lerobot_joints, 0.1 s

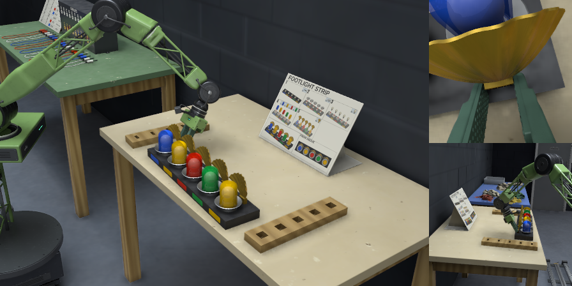R joints 9 48 86 -21 73 151, 848 -204 40, -45 -28 -85, -52 85 0, 29. Torso joints 547. Base. Camera 988 -2031 959, 0 90 -44, 100 1 0
{"j1.pos": 8.7, "j2.pos": 48.3, "j3.pos": 85.8, "j4.pos": -21.0, "j5.pos": 72.8, "j6.pos": 150.9, "grip.pos": 28, "t1.pos": 547.2, "forward.pos": 0.0, "left.pos": 0.0, "turn_left.pos": 0.0}

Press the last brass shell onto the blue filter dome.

{"j1.pos": 8.9, "j2.pos": 49.1, "j3.pos": 86.5, "j4.pos": -21.0, "j5.pos": 71.6, "j6.pos": 151.0, "grip.pos": 0, "t1.pos": 546.2, "forward.pos": -0.1, "left.pos": 0.1, "turn_left.pos": 0.0}
